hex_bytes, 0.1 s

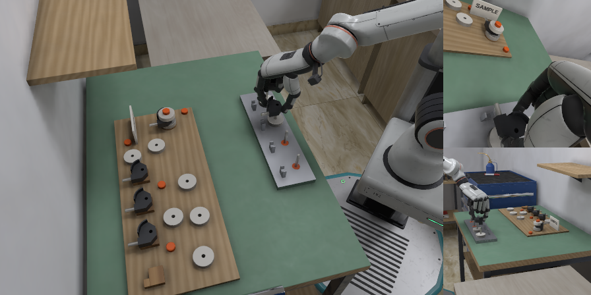R 150 734 783, 0 100 0, -87 0 49, 24, tips 20 35 176, 21 96 178, 10 64 89, -15 61 79, -31 59 72. Base. Camera 827, -1 77 64, 100 1 0

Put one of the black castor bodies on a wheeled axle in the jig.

7FF801816800800800EF5800800800800800800800800800800800800800800800800800800
